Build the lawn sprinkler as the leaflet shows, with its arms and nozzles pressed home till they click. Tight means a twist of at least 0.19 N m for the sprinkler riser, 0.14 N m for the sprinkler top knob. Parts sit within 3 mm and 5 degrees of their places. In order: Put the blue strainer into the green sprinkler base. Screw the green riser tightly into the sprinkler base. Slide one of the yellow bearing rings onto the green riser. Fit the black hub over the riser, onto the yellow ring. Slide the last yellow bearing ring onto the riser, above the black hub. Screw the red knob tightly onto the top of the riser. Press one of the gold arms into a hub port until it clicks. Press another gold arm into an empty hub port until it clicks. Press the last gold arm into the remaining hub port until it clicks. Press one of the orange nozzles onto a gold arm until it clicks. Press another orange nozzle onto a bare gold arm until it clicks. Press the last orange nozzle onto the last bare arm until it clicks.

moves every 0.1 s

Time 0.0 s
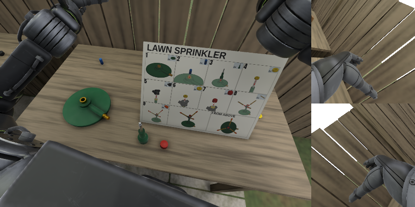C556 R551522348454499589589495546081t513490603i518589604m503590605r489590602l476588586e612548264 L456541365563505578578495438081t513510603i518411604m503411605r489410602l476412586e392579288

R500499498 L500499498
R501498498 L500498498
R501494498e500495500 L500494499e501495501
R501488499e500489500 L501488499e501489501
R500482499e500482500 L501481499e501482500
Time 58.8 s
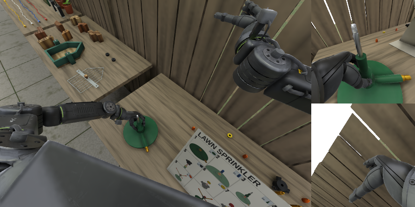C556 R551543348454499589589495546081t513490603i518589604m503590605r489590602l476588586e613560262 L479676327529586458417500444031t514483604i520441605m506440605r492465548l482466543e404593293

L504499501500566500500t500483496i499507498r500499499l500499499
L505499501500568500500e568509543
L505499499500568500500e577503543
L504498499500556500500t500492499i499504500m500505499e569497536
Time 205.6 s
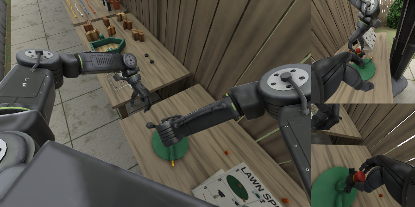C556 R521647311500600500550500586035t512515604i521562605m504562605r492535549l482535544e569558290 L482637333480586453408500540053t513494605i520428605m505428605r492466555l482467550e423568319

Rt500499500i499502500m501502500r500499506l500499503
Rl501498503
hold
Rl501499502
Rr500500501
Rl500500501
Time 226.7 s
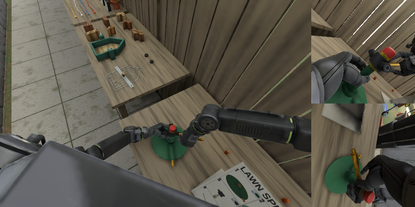C556 R531652303477581554474548416010t513523604i513555605m506537558r492534552l482533546e603575268 L519669312586504449449501414016t513475604i520446605m506446605r491464547l482465543e434624268

R485498484508529493500t499500501r500500502l500500501
R483499486507530493500i500499500m499500504r500500502l500500501
R481499489506531493500l500500501
R480499491504531493500t500501500r500500502l500500501
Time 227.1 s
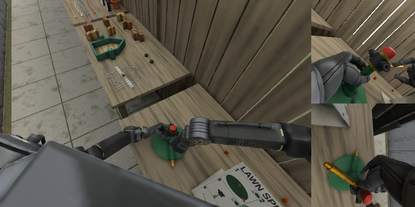C556 R526651299506577563451557434009t513524605i513555605m505536562r492534554l482533548e600579268 L519669312586504449449501414016t513475604i520446605m506446605r491464547l482465543e434624268

R480499493503532493500l500500501
R480499494502532493500l501500502e468513517
R479499496501532493500e464504523
R479499499501532494500e460494528
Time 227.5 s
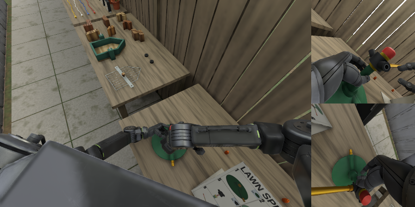C556 R521651297536574557436564457009t513524605i513554605m505536562r492534555l482533549e590584274 L519669312586504449449501414016t513475604i520446605m506446605r491464547l482465543e434624268

R480500501500533495500e461490527
R480500503500533496500e461487525
R481500505499533497500e462487522
R482499507499533498500e464484520
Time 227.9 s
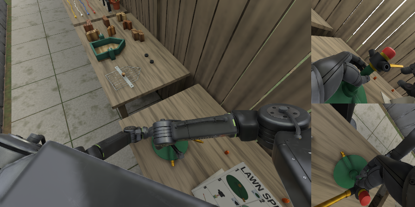C556 R515652298559572537427567485009t513524605i513554605m505536562r492534555l482533550e576580282 L519669312586504449449501414016t513475604i520446605m506446605r491464547l482465543e435623268

R483499509499534498500e468488515
R485499510499533499500e475501506
R489499507500523500500e486507500
hold
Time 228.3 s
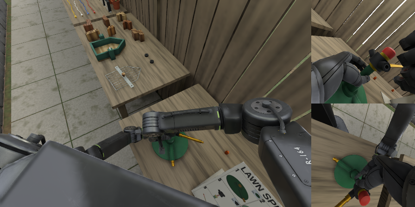C556 R511651300569571514427568510009t513524605i513554605m505536562r492534555l482533550e567579286 L519669312586503449449501414016t513475604i520446606m506446605r491464547l482465543e435624268

hold
hold
R512499491499496505500e518489500
R525499481498492509500e539484495
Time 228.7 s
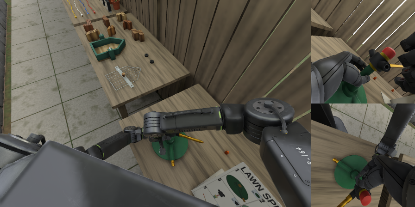C556 R512651299566573515425566509009t513524605i513554605m505536562r492534555l482533550e568579285 L519669312586503449449501414016t513475604i520446606m506446605r491464547l482465543e435624268

R540498471497489515500e563483484
R548497468497487517500e575488471
R548497479498489514500e569492466
R543498495498492510500
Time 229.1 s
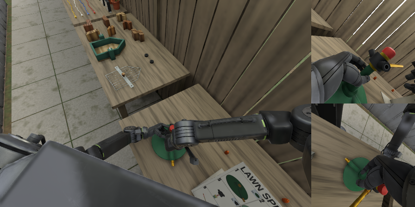C556 R527651291550584521414551496009t513524605i513554605m505536562r492534555l482533550e590574278 L519669312586504449449501414016t513475604i520446606m506446605r491464547l482465543e434624268

R536499512
R530499523498497504500
R525499529498496504500
R521499532498494506500
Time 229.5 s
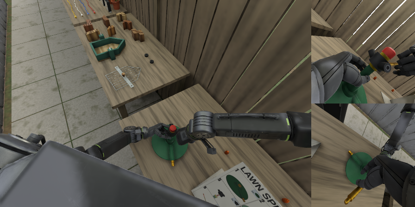C556 R538651299543588521412546490009t513524605i513554605m505536562r492534555l482533550e601570272 L519669312586504449449501414016t513475604i520446606m506446605r491464547l482465543e434624268

R517499535498492507500
R511498537498492507500
R504498538497491508500
R499498539497491508500
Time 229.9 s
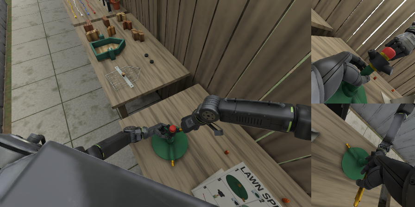C556 R541651312533592521409537479009t513524605i513554605m505536562r492534555l482533550e601568272 L519669312586504449449501414016t513475604i520446606m506446605r491464547l482465543e434624268

R493499538497490509500
R489499536497490510500
R483499534497489510500
R478499531497489510500
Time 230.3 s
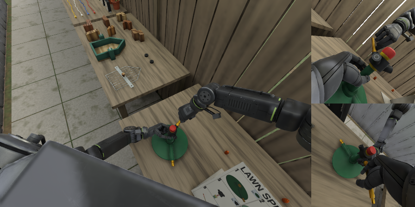C556 R537651325519596520409525467009t513524605i513554605m505536562r492534555l482533550e595572276 L519669312586504449449501414016t513475604i520446606m506446605r491464547l482465543e434624268

R473499528497489510500
R470499523497490510500
R470499517498491509500
R473499511498493507500
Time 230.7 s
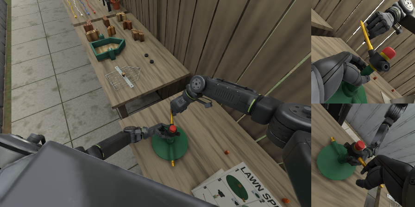C556 R527651333506598518412513455009t513524605i513554605m505536562r492534555l482533550e583578281 L519669312586504449449501414016t513475604i520446606m506446605r491464547l482465543e434624268

R482499506499495504500
R491499502500498502500
hold
hold
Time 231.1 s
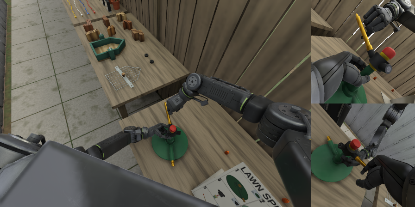C556 R523651334502599517413510453009t513524605i513554605m505536562r492534555l482533550e578580282 L519669312586504449449501414016t513475604i520446606m506446605r491464547l482465543e434624268

hold
hold
R506491498e506492502
R513484496t500497500i500503501
R525481490499497504500t500495500i500505501
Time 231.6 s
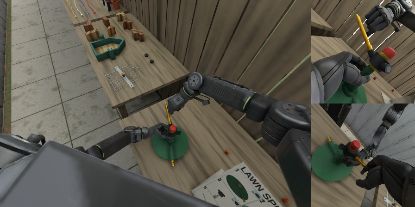C556 R525649334503598517412511453010t513524605i513555605m505536562r492534555l482533550e581577282 L519669312586504449449501414016t513475604i520446606m506446605r491464547l482465543e435624267

R534484483498496509500t500496500i500504500
R546496472501497515500
R555509463505501519500e559517447
R561520456511508518500e564518431
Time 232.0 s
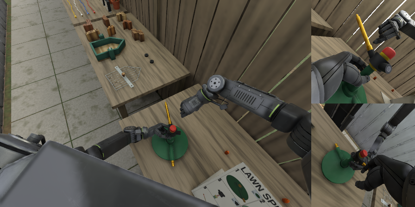C556 R539646326487597519413498450015t513520605i513559605m505536562r492534555l482533550e597579271 L519669312586504449449501414016t513475604i520446606m506446605r491464547l482465543e434624267

R562523453515515513500e560514421
R560522451516520506500e553506417
R558519451515522500500e543497419
R558515451512522496500e534489425
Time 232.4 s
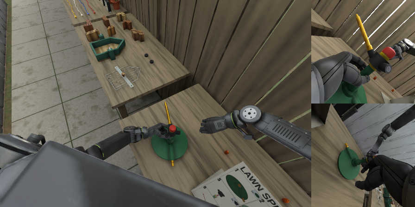C556 R560654311483590539405496469016t513520605i513559605m505536562r492534555l482533550e616582243 L519669312586504449449501414016t513475604i520446606m506446605r491464547l482465543e434624268

R558512451509520494500e526482432
R557509451505516492500
R555509450500513491500
R553509448495509490500
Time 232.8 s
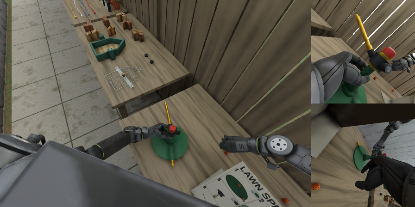C556 R581658295500588548401506490016t513520605i513559605m505536562r492534555l482533550e624575221 L519669312586504449449501414016t513475604i520446606m506446605r491464547l482465543e434624268

R551510447489505490500
R548511445484500490500
R546512443479496490500
R543512441475491489500
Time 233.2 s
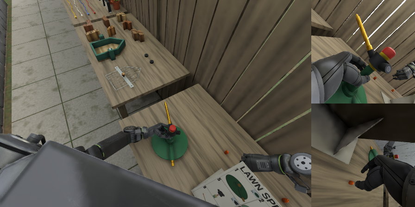C556 R599662275512593534402516490016t513520605i513559605m505536562r492534555l482533550e626569210 L519669312586504449449501414016t513475604i520446606m506446605r491464547l482465543e434624268

R542511440474487489500
R541509438475483490500
R540507437477481492500
R539506435480479494500 Lt503482494i499512496m499510496
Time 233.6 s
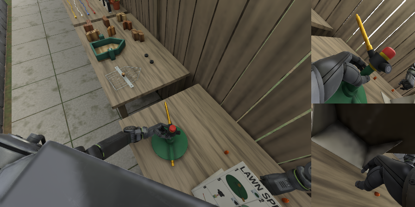C556 R614666253520598509408522468016t513520605i513559605m505536562r492534555l482533550e626566207 L519669312586504449449501414016t513475604i520446606m506446605r491464547l482465543e434624268

R538505435483478495500
R536504433485478496500
R534503432485480496500
R532502431483483495500
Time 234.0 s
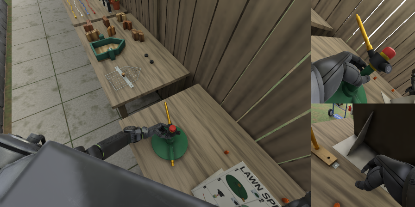C556 R628668230524597497421518442016t513520605i513559605m505536562r492534555l482533550e626564203 L519669312586504449449501414016t513475604i521446606m505446605r491464547l482465543e434624268

R531501432481486493500
R527500434478491492500
R524498438475496490500
R517498451477500491500
